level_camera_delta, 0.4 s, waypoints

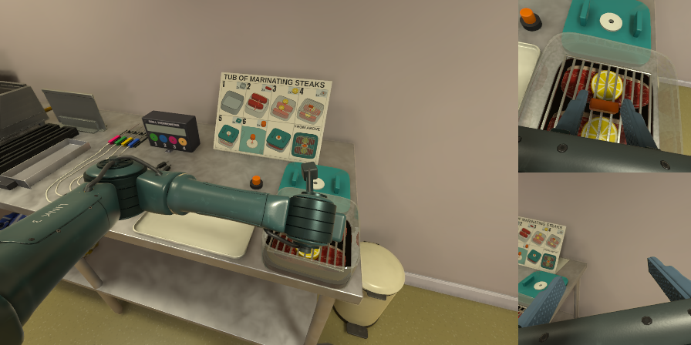R 410 140 229, 8 13 99, 93 -36 -3, 110. L 112 402 346, 21 75 63, 95 0 -32, 45. Base. Head 14 38. Camera 1328, 0 61 79, 100 0 0

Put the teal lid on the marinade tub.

R498504505499501501460 L459474560497522502498 B500500500 E500500
